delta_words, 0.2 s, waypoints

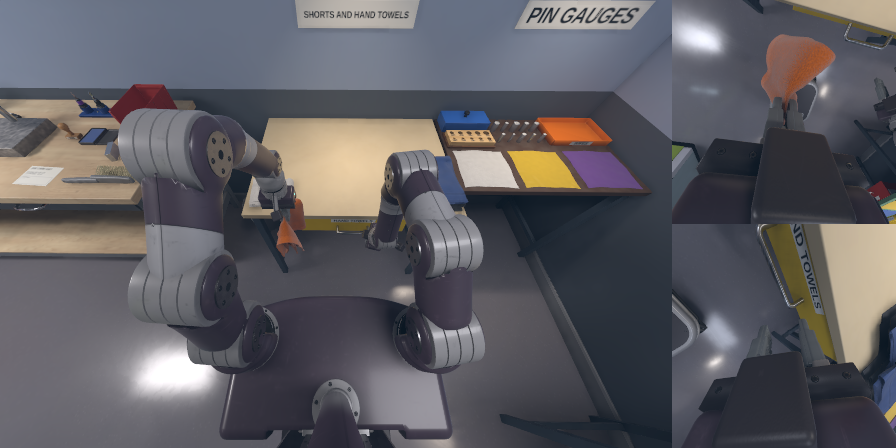R 139 796 441, -4 86 51, 23 -49 84, 40. L -164 597 403, 1 100 1, 100 -1 1, 8. Base. Head 0 58. Camera 1596, 0 85 53, 100 0 0

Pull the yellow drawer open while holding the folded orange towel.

R left 31 down 24 away 5 tipaway 6 ccw 6 tipright 2 L left 11 tipaway 0 close 4 B500500500
